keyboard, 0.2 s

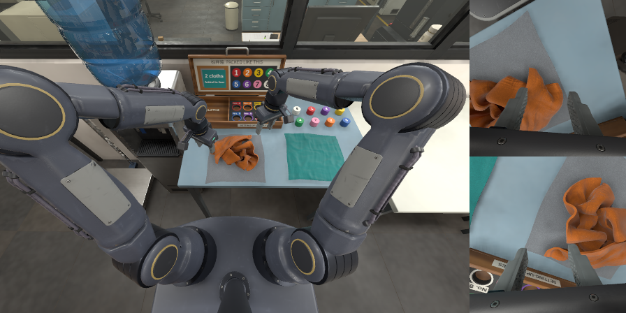R 122 531 467, -10 99 3, -86 -7 -51, 50. L -114 545 385, 4 99 10, -86 -2 51, 50. Base. Head 0 58. Camera 1474, 0 85 53, 100 0 0

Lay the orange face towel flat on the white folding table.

R> d3 f4 w10 i2 q6 j3 L> d3 f5 s1 i3 q2 l1 x3
